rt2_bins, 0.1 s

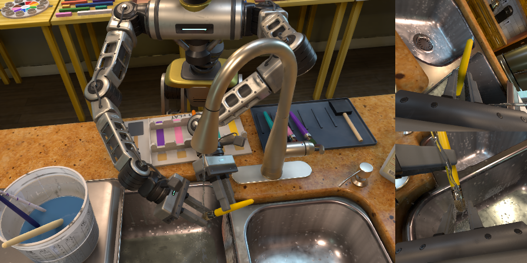R 613 53 883, 14 78 -60, 99 -16 2, 24. L 615 116 945, 82 35 -44, 56 -60 56, 15. Base. Camera 1045 102 1626, -70 -8 -71, -8 100 -4

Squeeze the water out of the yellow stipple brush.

0 128 128 128 128 128 128 199 128 128 128 128 128 128 254 128 128 128
